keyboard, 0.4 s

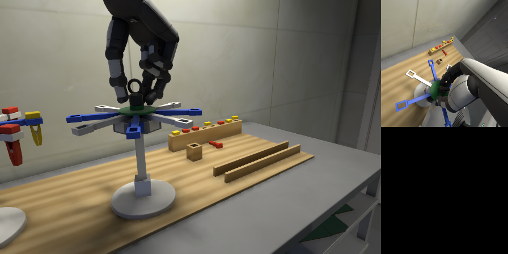R -115 72 486, -12 98 -18, 59 21 78, 37, tips 21 38 176, 34 96 178, 8 97 178, -14 57 86, -32 58 77. Base. Camera 329, 0 29 96, 100 2 0

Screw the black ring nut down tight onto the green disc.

> r1 w2 q44 middle 1 -1 0 ring 0 0 3 little 0 0 5
